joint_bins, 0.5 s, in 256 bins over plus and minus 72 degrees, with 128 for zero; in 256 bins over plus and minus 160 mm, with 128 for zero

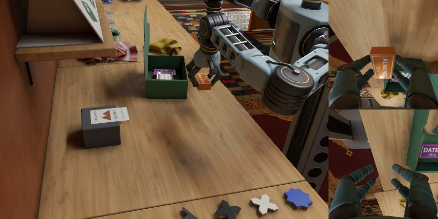R joints 97 65 -81 134 103 -99 70, 339 -202 942, 0 0 -100, 100 0 0, 37, tips 19 -26 131, 19 27 131, -19 26 131, -19 -27 131. L joints 84 51 -73 120 -83 84 75, 405 95 926, 3 -32 -95, 99 10 0, 41, tips 19 28 131, 19 -29 131, -19 -28 131, -19 29 131. Torso joints 595. Base. Camera 564 1040 1396, -3 -85 -53, -100 1 3

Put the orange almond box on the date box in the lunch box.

128 128 128 128 128 128 128 85 128 128 128 128 128 128 128 128 128 128 128 128 132 85 123 86 122 128 124 59 128 128 128 128 128 128 128 128 128 128 128 128 128 128 128 128
